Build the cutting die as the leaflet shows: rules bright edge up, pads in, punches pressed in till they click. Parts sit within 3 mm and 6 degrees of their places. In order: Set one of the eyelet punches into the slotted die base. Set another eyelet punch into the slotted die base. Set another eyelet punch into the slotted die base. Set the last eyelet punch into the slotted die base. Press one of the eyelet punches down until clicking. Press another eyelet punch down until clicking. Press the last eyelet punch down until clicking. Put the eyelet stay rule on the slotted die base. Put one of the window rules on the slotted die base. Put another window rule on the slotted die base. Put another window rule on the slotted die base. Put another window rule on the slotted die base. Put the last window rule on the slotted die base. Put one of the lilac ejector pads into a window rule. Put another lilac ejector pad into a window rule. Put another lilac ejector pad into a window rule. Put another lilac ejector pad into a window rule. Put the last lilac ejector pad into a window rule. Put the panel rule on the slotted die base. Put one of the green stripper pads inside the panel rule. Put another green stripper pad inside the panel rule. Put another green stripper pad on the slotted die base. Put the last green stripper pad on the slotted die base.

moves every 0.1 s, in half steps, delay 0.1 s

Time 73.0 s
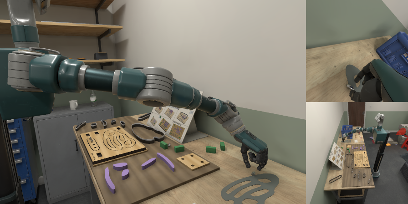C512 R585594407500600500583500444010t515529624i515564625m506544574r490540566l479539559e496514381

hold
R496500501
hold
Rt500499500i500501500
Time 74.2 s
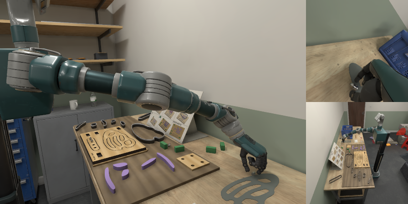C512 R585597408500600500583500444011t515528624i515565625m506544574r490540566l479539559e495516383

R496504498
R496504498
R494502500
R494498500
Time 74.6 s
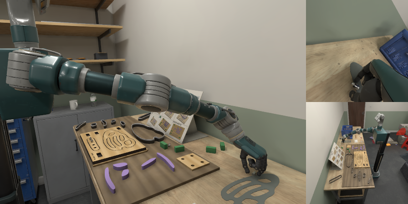C512 R585599408500600500583500444011t515528624i515565625m506544574r490540566l479539559e495518384

Ri500500501
hold
hold
Ri499501500
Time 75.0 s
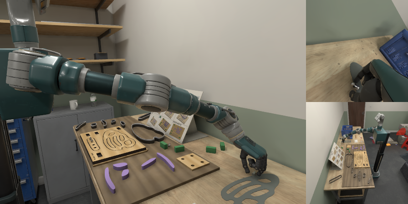C512 R585599408500600500583500444011t515528624i515564626m506544574r490540566l479539559e495518384

hold
Ri499502500
R494496500
Rt500503500i500498500
R494496497t500505500i500495500
hold
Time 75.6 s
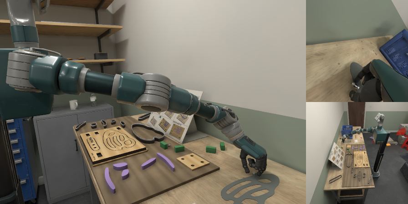C512 R585599408500600500583500444009t515530624i515564626m506544574r490540566l479539559e495517383

R496498498t500504500i501494500
Rt500504500i501494500
Rt500504500i501494500
Rt500499500
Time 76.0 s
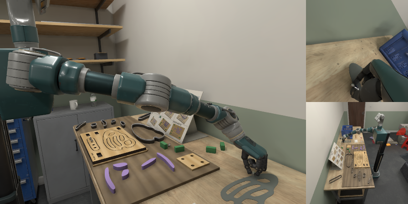C512 R585599408500600500583500444002t515534625i516559626m506544574r490540566l479539559e495517383

Rt501505499i501493498m500500499
Rt501511497i502488496m500500497r500501498l500501498
Rt501515496i502486495r500500497l501500497
Rm500500497r500500497l501500497
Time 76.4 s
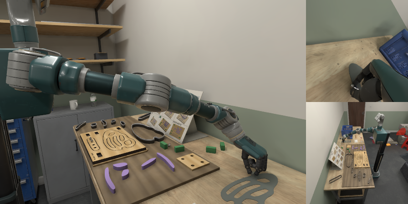C512 R585599408500600500583500444000t515535625i516556626m506544572r490540564l479539558e495517383

R494494500t501512496i502488495m500500497r500500497l501500497
R494468500t501511497i502489496m500500497r500500497
R493436501t502510497m500500497r500500497l500500498
R481408509500494500500t502510497i502490497m500500497r500501497l500500498
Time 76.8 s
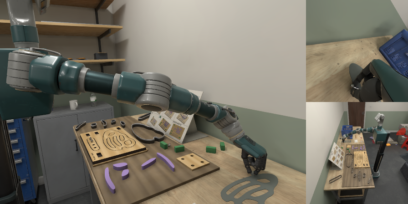C512 R585595408501600500583500444000t514535625i516556626m506544569r490540561l479539555e496513379

R461404520499484501500t501509497i501491497m500500497l500501498
R432430539500470500500m500500497e498440428
R405468556501456501500r500501499l500501499e492456430
R389492566500448503500t502509498i502492498r500502499l500501500e491474443
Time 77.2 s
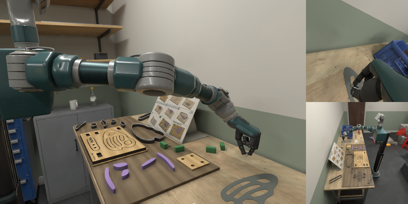C512 R574579414501600500591499458000t514535625i516556626m507544565r490541558l479540553e496500364

R386496568499446501500e490484454
R385500570500446503500t502508498i501492497m500500501e493490466
R385502570501446501500r500500501e492496474
R385500570501446501500e495498483
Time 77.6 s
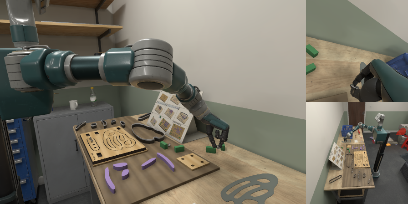C512 R551578427500600500600500496000t514535625i516556626m507544565r490543557l478541553e494497356

R382500570501444501500e497500491
R385500570501444501500e501500501
R385502570499446501500e504498510
R385502570499446501500e506500519
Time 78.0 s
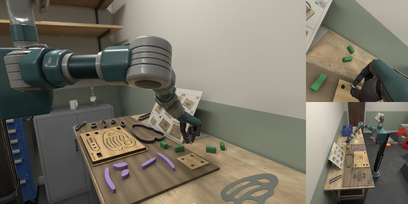C512 R526578442500600500593500536001t514534625i516556626m507544566r490542558l478541553e494497356

R383500568501446501500
R385500567501446501500
R386500568500446500500
R385500570500446500500
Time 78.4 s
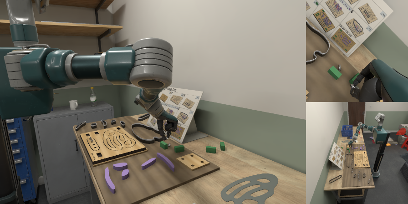C512 R502578456500600500572500569001t514534625i516556626m507544566r490542558l478541553e496498363

R385498570501446501500
R386498568500446503500
R385500567499446501500
R383500568500446500500
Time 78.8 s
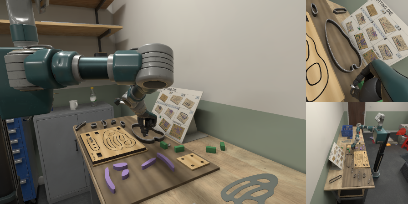C512 R478578470500600500539500592001t514534625i516556626m507544566r490542558l478541553e498499378

R383500568501448501500
R386498568501448501500
R386498568500446500500
R385498567500446500500
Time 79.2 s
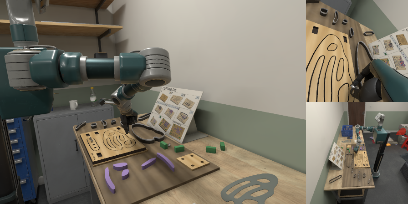C512 R453578484500600500501500600001t514534625i516556626m507544566r490542558l478541553e496499398

R385500567500446500500
R385500567501446501500e448452623
R386502568501448501500e444472613
R393510562500452500500e450530588
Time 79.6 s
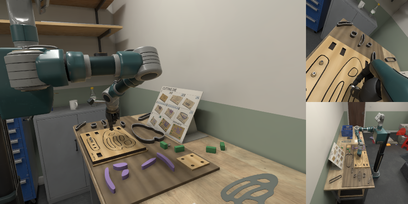C512 R429578498500600500461500592001t514534625i516556626m507544566r490542558l478541553e486493423

R405522554499456501500e460580560
R440538532500470500500e472590532
R471546513501486501500e484576509
R493534501e496548496
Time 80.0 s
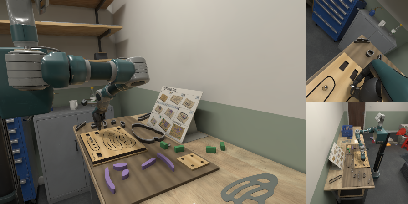C512 R412584508500600499439501579001t514534625i516556626m507544566r490542558l478541553e479509431

hold
R500500497501500499500
hold
Rt500508498
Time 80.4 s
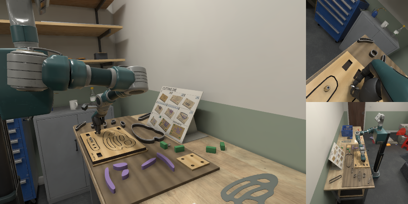C512 R412587508499600500438500578001t514534625i516556626m507544566r490542558l478541553e479511431

R499504499e500512497
R499508499503500500500e503524489
R499510499e500526492
R499510499e500524492
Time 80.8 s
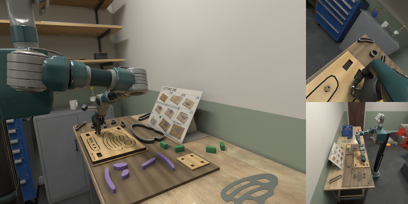C512 R412588508499600501438499578001t513534625i516556626m507544566r490542558l478541553e479515429

R497508500e499524493
R497506500e499526490
R497506497e497526491
Re497520494
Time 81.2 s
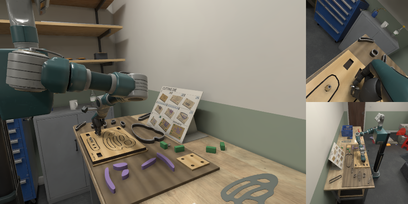C512 R412589508499600501438499578001t513534625i516556626m507544566r490542558l478541553e479520428

R499504499e499520493
R499500499e500494503
Rt502509498i501493498e501488504
R497500500
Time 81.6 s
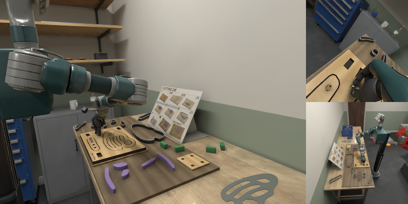C512 R412589508499600501438499578001t513534625i516556626m507544566r490542558l478541553e479520428

hold
hold
hold
Rt502504499i501496499
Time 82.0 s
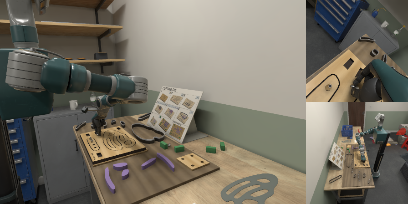C512 R412589508499600501438499578000t513535625i516556626m507544566r490542558l478541553e479520428

Rt500501500i500499500e499512496
Rt500499500i500501500
Rt500498500i500501500
Ri500502500
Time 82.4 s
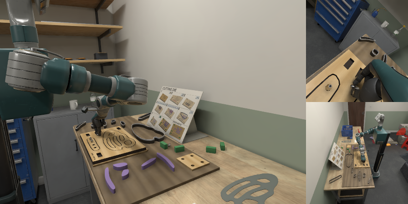C512 R412589508499600501438499578002t513533625i516557626m507544566r490542558l478541553e479522427

Rt500497500i499503500
Rt501494499i499509499m500500502r500500502l500500502
Ri499509499m500499505r500498503
Rt501498499i499506499m500499505r500499503l501498503
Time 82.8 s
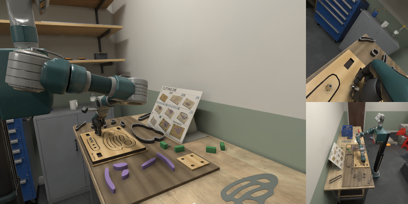C512 R412589508499600501438499578011t514528624i515565625m507544568r490542560l478541554e479522427

Rt501500500i500501500m500500505l501498503
Rt501501500i500499500m500500502r500500502l500499504
Ri500498500m500500502r500500502
Rm499500502r500500502l500500502
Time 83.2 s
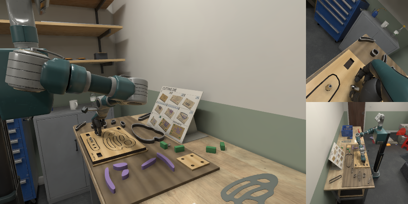C512 R412589508499600501438499578011t515528624i515565625m507543573r490541563l478539559e479522427

Rr500500502
hold
Rr500500502
Rr500499501
hold
hold
R497498497
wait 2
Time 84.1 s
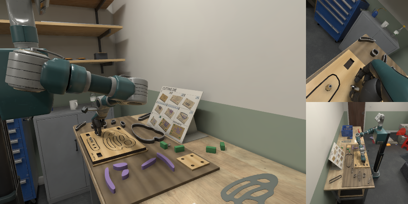C512 R412589508499600501438499578011t515528624i515565625m506543574r490540566l479539559e479522427

hold
R496482498507498490500e502508493
R494468497515496481500e500518489
R492478491524494467500e493542484
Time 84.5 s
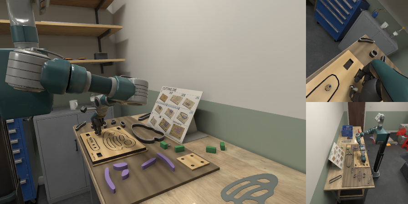C512 R412586508506600506437499577011t515528624i515565625m506543574r490540566l479539559e479524426

R493494490534490457500e485568475
R492502491540490452500e482564478
R492504491541490450500e483546485
R492504491541488453500e486536488
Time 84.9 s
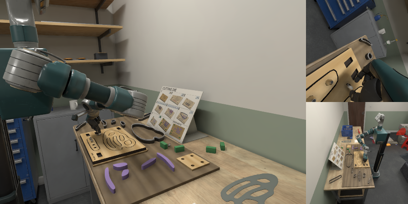C512 R412585507535587534431500573011t515528624i515565625m506543574r490540566l479539559e476535422

R493506493540488457500e489534486
R495504494532492467500
R495502494523494478500
R497502497513496488500
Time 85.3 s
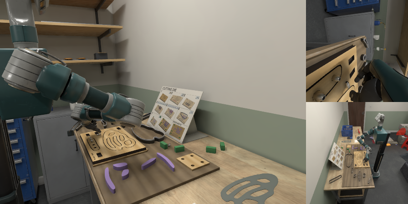C512 R411585506551566555427500568011t515528624i515565625m506543574r490540566l479539559e473542419

hold
hold
R497500500
Rt500499500i500501500
R497504500
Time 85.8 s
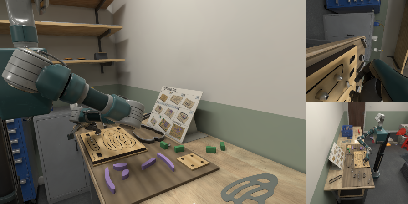C512 R412585506552564557426500568011t515528624i515565625m506543574r490540566l479539559e473542419

R497510500
R497512500501500501500
R499512501
R499512501
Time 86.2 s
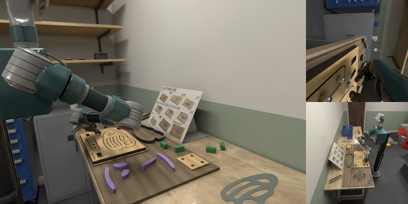C512 R412587507552564557427499568012t515527624i515566625m506543574r490540566l479539559e473544418

R497512500
R497510500
R497510500
R497508500
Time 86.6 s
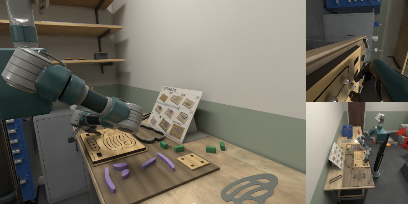C512 R411589507552564557426499568012t515527624i515566625m506543574r490540566l479539559e472545417

R499508499
R499508499
R497508500
R497500500t501500500
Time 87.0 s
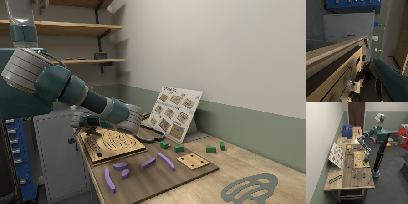C512 R411590507552564557426499568012t514527624i515566625m506543574r490540566l479539559e472546417

hold
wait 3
Ri500500501
Rt501505500i500496500
Ri500495500
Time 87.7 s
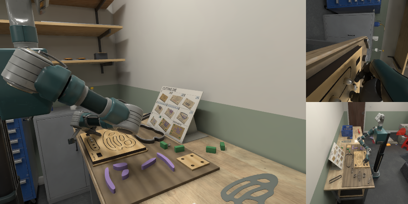C512 R411590507551564557426499568011t515528624i515565626m506543574r490540566l479539559e472546417

Ri500494500
Rt500504500i500495500
Rt500504500i501494500
Rt500504500i501493499
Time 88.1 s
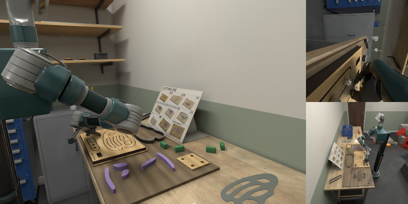C512 R411590507551564557426499568004t515533624i515561626m506543574r490540566l479539559e472546417

Rt500504500i501492499
Rt500501500i501495499
Rt500504499i501493498
Rt501509497i502489496m501500497r500500498l500500498
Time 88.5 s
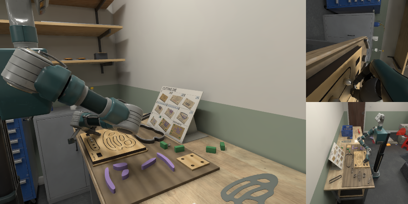C512 R411590507551564557426499568001t515534625i516558626m506543574r490540566l479539559e472546417

Rt501512496i502487495r500500497l501500497
Rt502511496m500500497
Rt502512496i502487495m500500497r500500497l501501497
Ri502487496m500500497r500500497
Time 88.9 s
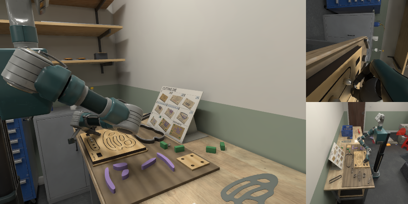C512 R411590507551564557426499568000t515536624i516557626m506544570r491540562l479539556e472546417

Rm500500497l500500498
Rm500500497r500500497l500500498
hold
Rm500500497r499501497l500501498
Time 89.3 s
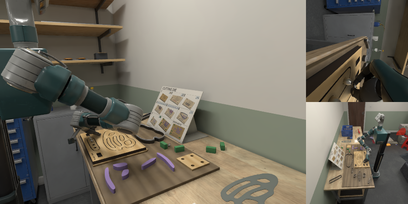C512 R411590507551564557426499568000t515536624i516557626m506544566r491540559l479540553e472546417

hold
hold
R499470499t502510497i502488496m500501498r500501499l500501499
R500442497496500504500t502509497i502489496
R505434485487502521500t501508498i501490497r500502499
